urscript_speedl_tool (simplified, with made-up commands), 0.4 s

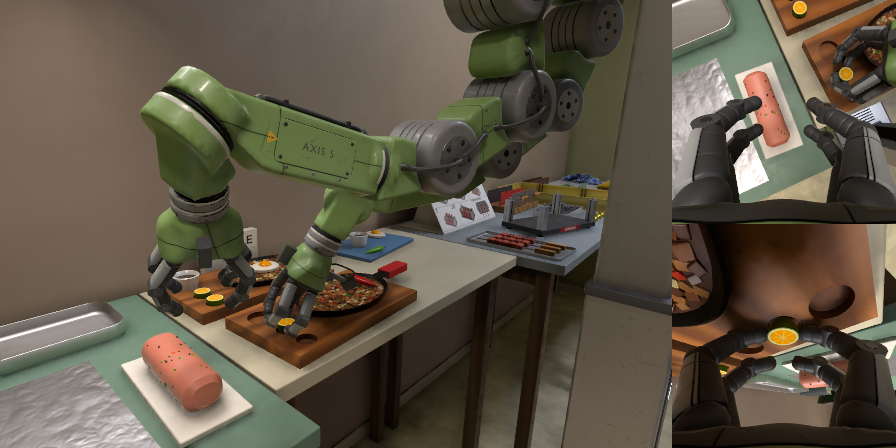R -100 333 648, -49 87 -10, 20 0 -98, 27, tips 18 -22 131, 18 21 131, -18 16 130, -18 -17 130. L -172 216 508, -18 86 47, 93 0 36, 49, tips 18 33 147, 18 -33 147, -18 -33 147, -18 33 146. Base. Camera 365, 0 23 97, 100 -1 0

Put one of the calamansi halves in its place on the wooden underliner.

right: speedl(in_tool([0.003, 0.001, 0.002, 0.00, 0.00, 0.00]), a=5)
right: rq_move(202)
right: set_thumb([0.000, -0.008, 0.002])
right: set_index([0.000, 0.008, 0.003])
right: set_middle([0.000, 0.002, 0.003])
right: set_ring([0.000, 0.000, 0.000])
left: speedl(in_tool([0.000, 0.000, 0.000, 0.00, 0.00, 0.00]), a=5)
left: rq_move(155)
left: set_thumb([0.000, 0.000, 0.000])
left: set_index([0.000, 0.000, 0.000])
left: set_middle([0.000, 0.000, 0.000])
left: set_ring([0.000, 0.000, 0.000])
set_base([0.000, 0.000, 0.000])
